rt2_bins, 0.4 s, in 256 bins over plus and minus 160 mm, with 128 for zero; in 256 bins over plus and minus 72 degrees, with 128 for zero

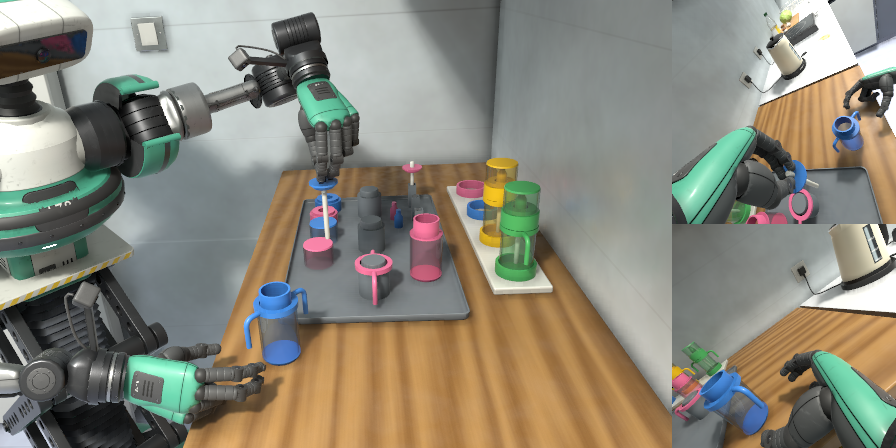R 549 23 47, -2 94 -34, 100 2 0, 74, tips 15 2 124, 24 91 125, 6 92 125, -10 40 66, -21 39 60. L 504 264 238, 1 0 -100, -92 38 -1, 2, tips 15 -37 124, 24 -57 125, 6 -53 125, -9 -41 64, -21 -40 58. Base. Camera 1083 -321 516, -63 66 -41, 74 67 -5

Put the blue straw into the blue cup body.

0 128 128 128 128 128 128 59 128 128 128 128 128 128 128 128 128 128 128 128 128 128 128 145 56 135 128 128 128 255 128 124 127 128 129 128 128 129 128 128 128 126 128 128 127 128 128 128
